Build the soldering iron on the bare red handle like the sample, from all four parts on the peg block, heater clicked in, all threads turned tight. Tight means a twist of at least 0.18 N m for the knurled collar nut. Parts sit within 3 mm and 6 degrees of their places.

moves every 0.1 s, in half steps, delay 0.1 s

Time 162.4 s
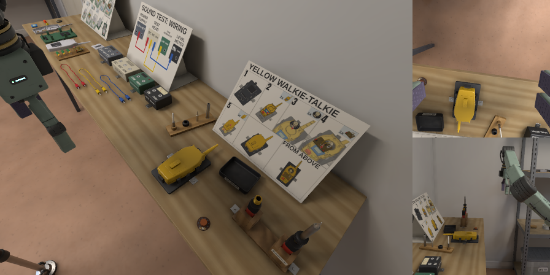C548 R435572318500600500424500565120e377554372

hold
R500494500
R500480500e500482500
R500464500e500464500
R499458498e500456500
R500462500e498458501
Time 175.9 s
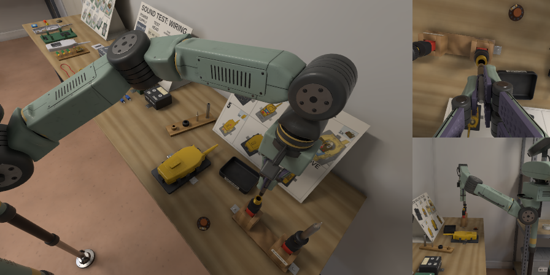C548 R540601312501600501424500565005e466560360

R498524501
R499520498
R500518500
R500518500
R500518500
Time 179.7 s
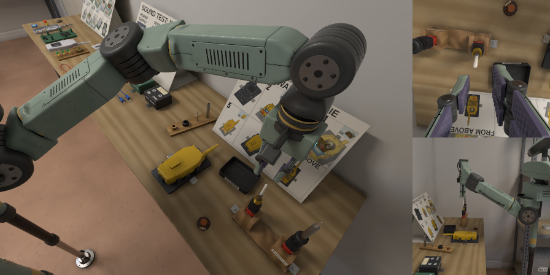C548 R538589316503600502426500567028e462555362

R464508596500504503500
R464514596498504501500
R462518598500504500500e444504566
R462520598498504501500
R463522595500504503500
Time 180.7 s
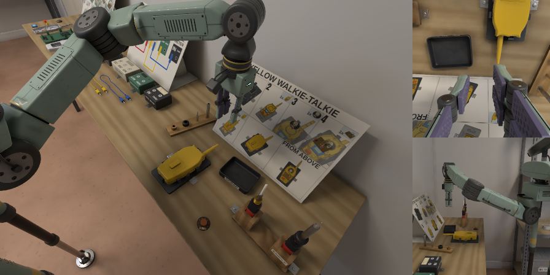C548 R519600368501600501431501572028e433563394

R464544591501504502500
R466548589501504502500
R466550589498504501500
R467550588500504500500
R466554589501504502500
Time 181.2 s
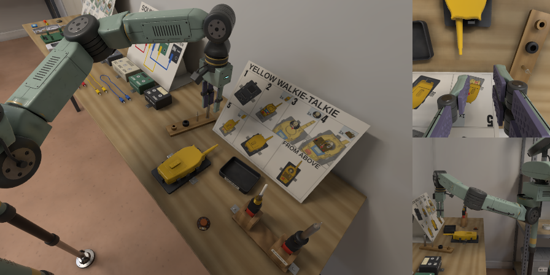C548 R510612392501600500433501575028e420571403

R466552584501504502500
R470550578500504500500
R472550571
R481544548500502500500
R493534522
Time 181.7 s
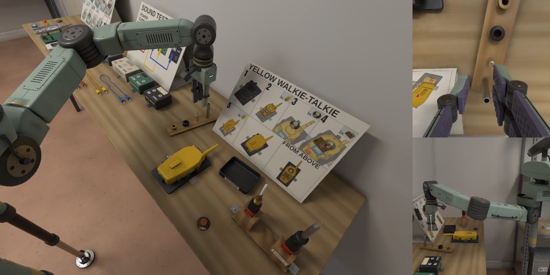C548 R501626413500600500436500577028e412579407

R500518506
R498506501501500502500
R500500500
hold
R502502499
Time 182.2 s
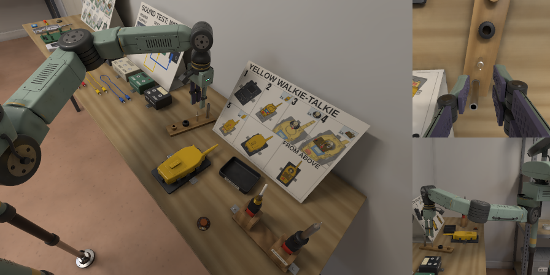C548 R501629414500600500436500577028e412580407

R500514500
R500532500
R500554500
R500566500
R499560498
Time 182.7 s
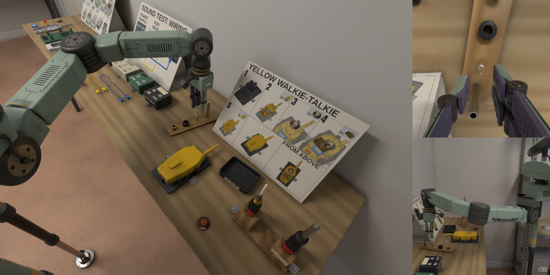C548 R501638414500600500436500577028e411585408

R500544500
R500532500
R500524500
R500514500
R500506500
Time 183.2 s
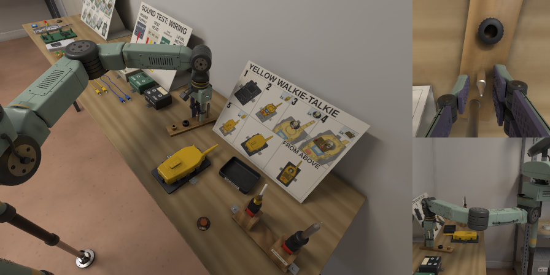C548 R501648414500600500436500577028e411589408

hold
R500500500500500500472
hold
hold
hold
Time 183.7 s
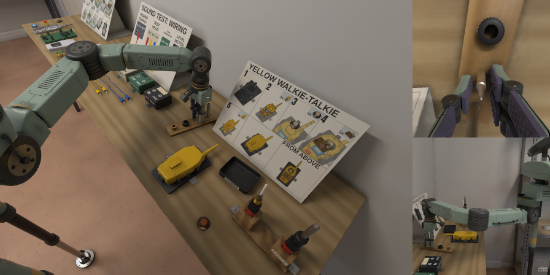C548 R501648414500600500436500577014e411589408

hold
hold
hold
hold
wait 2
R500482500
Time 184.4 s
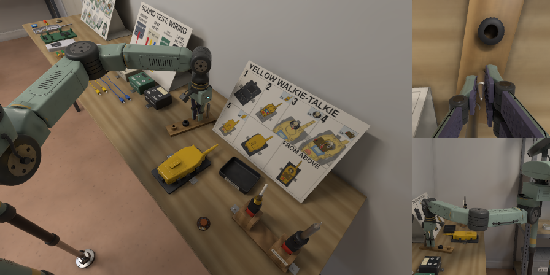C548 R501648414500600500436500577009e411589408

R500460500
R502432496
R505414488
R514410464
R525422440
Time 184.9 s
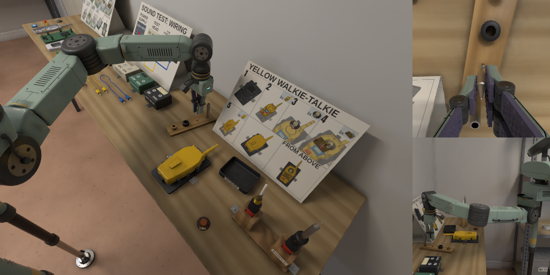C548 R502633412500600500436500577009e413580407

R532432420
R532442415
R533446412
R534448413
R535448412
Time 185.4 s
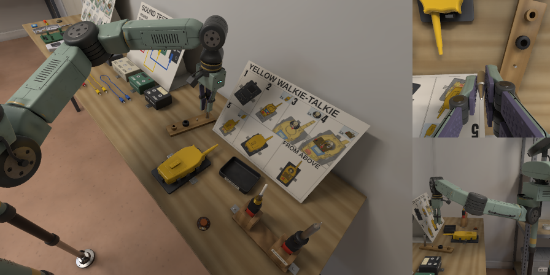C548 R510616391500600500436499577009e424571401

R536448409
R536450406
R536456406
R537458405
R536462406
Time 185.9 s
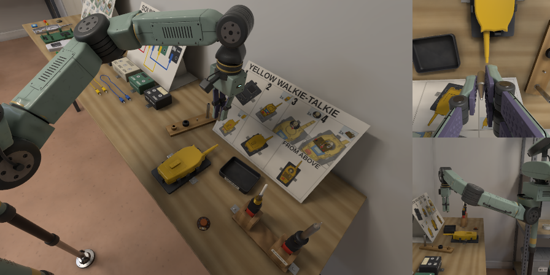C548 R520603366499600500436499577009e438563391

R538464402
R538470402
R539474401
R539478401
R539480398
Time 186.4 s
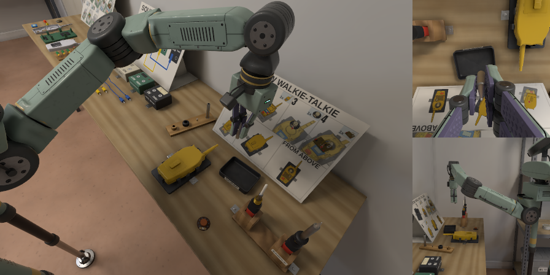C548 R530594340499600500436499577009e454558376

R539482398
R536484406
R532486415
R525496437
R516506460
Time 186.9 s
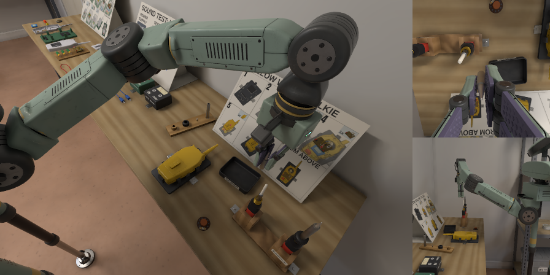C548 R539590315499600500436499577009e466557357

R507508484
hold
hold
hold
hold
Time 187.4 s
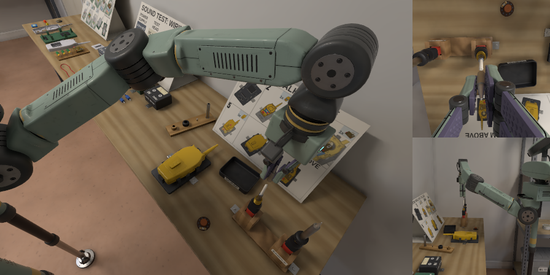C548 R540591312500600500436500577009e467557356

R500512500
R500522500
R500524500
R500520500
R500522500e497502508
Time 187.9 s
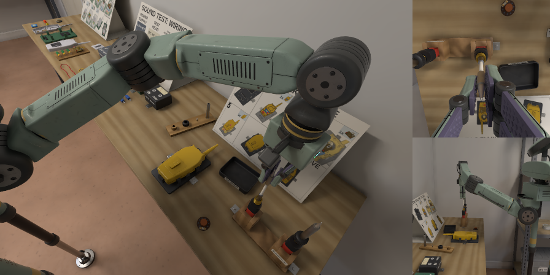C548 R540596312500600500436500577009e467559358

R500526500
R500528500
R500528500
R500522500
R500518500
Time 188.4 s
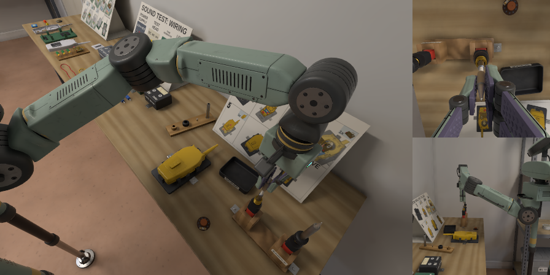C548 R540603311500600500436500577009e467561360

R500510500
hold
hold
R500502500500500500521
hold
hold
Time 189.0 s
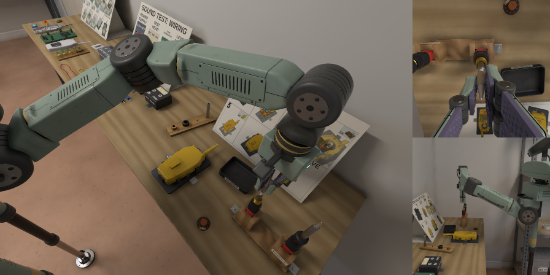C548 R540604311500600500436500577013e467562360

hold
hold
hold
R500490500
R500474500
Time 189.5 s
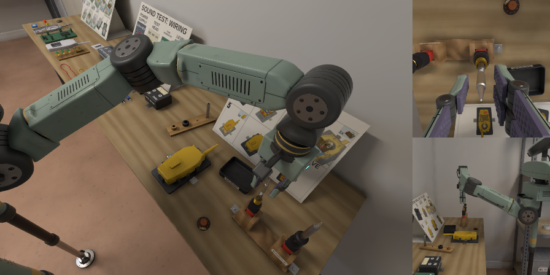C548 R540604311500600500436500577030e467562360

R500450500
R500426500500498500500
R500410506500494500500
R496406511500492500500
R492422531500492500500
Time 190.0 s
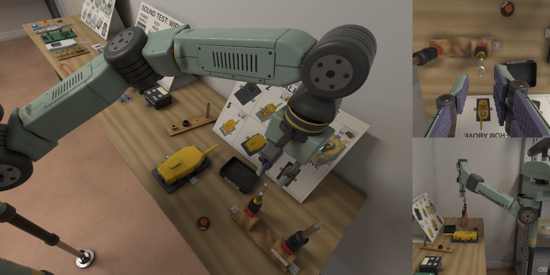C548 R540586312500600500434500575030e466554354

R484452553500494500500
R480482578500492500500
R477506593500492500500
R475520597501494502500
R475526600501494502500
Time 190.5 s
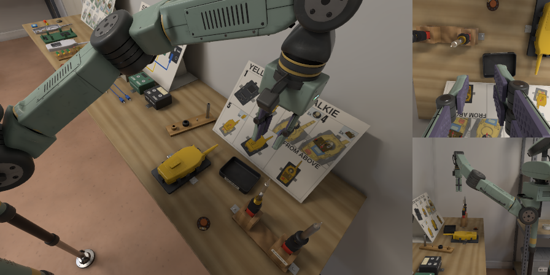C548 R536579330500600500429500570030e458552366

R474526599500492500500
R472528600500492500500
R472532600500494500500
R475534597501494502500
R475538594501492502500
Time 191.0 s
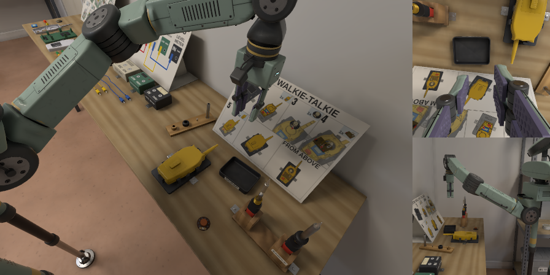C548 R528586357500600500425501566030e446556382

R474542596500492500500
R474546593500494500500
R476546592500492500500e460520537
R477550588501492502500e463520531
R476552589501492502500
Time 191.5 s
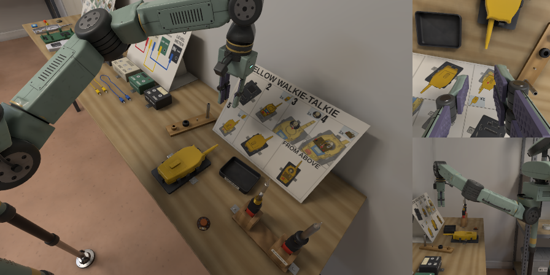C548 R522598382500600500420500560030e435563393

R476554586500494500500
R477556588500494500500
R477556588500494500500
R478556585502492499500
R477556580502492499500
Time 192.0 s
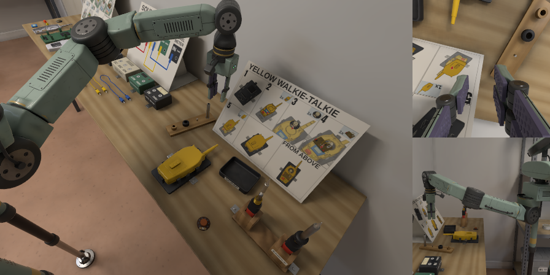C548 R516613406500600499417500555030e427571400

R480556578500492500500
R485550560
R492540531503498500500
R496526511503498500500
hold
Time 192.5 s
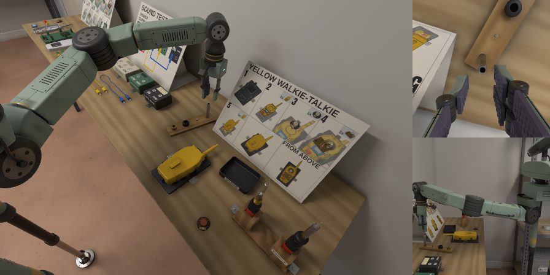C548 R512626421500600500414500551030e424577403

hold
hold
hold
hold
R500514500
R500530500
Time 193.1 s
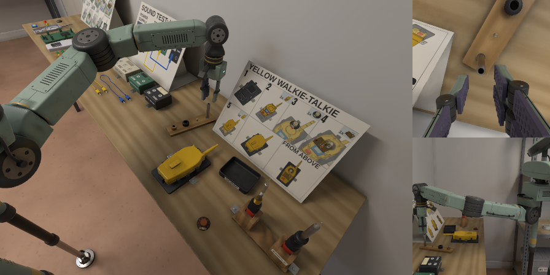C548 R512628421500600500414500551030e424578403

R500550500
R502558499
R500552497
R500540500
R500530500
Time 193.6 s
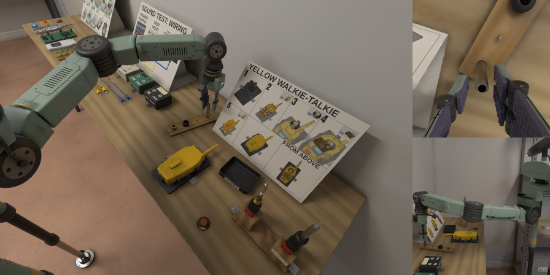C548 R512641421500600500414500551030e423584405

R500522500
R500512500
R500504500
hold
R500500500500500500470
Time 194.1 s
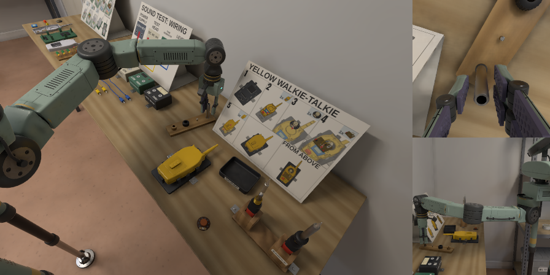C548 R512644421500600500414500551030e423585405

hold
hold
hold
hold
hold
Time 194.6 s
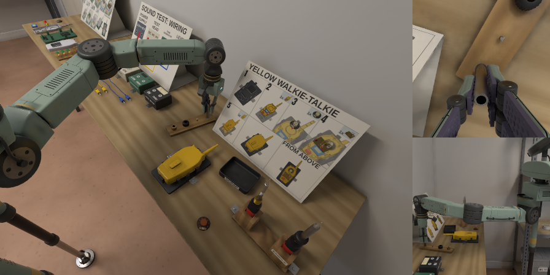C548 R512644421500600500414500551013e423585405

hold
hold
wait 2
R500484500
R499464498
R502436496
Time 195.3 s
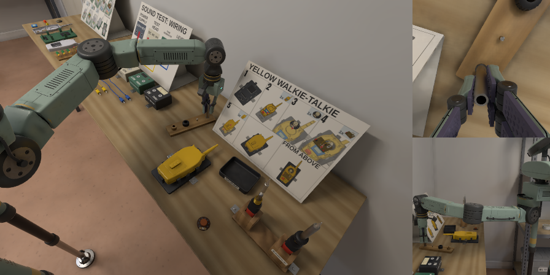C548 R512642421500600500414500551012e423584405

R502418490
R508414469
R513418447
R520432428
R523442420
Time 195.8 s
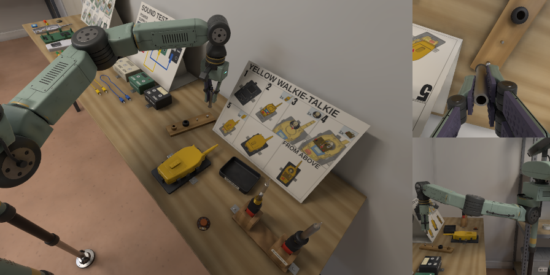C548 R514621412500600500414500551012e426573401

R524446414
R521446414
R522448415
R522448415
R524450414
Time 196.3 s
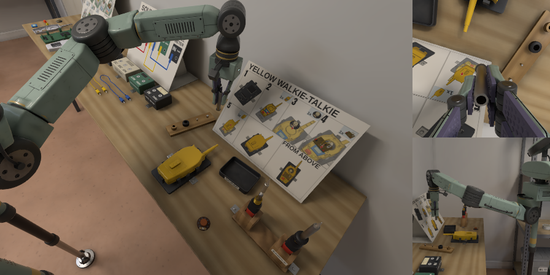C548 R520606389500600501414499551012e433565395

R524452411
R524454408
R524456408
R524460408
R526464404
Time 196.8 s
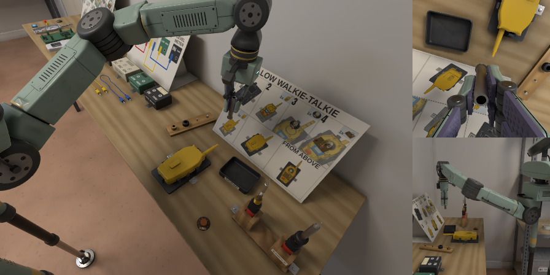C548 R526594365499600500414499551012e444558385

R526468404
R525470406
R526474404
R526476401
R525478403
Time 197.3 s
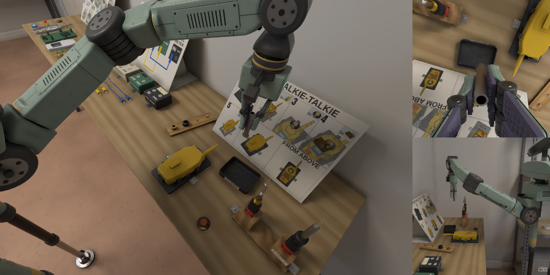C548 R533585339499600500414499551012e456554370

R525480406
R524482408
R522484415
R516494439
R510506465
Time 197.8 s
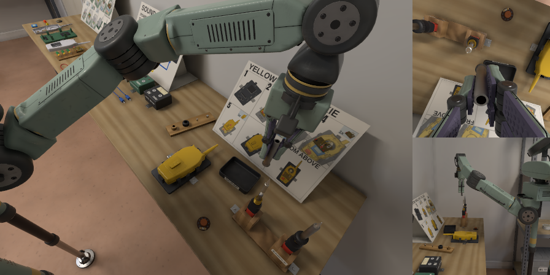C548 R539581315499600500414499551012e465552353

R504508486
hold
hold
hold
hold
R500512500
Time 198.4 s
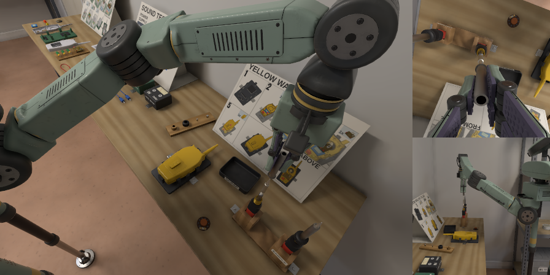C548 R540582312500600500414500551012e466553352

R500524500
R501530502
R501532502
R500532500
R500534500e496506514
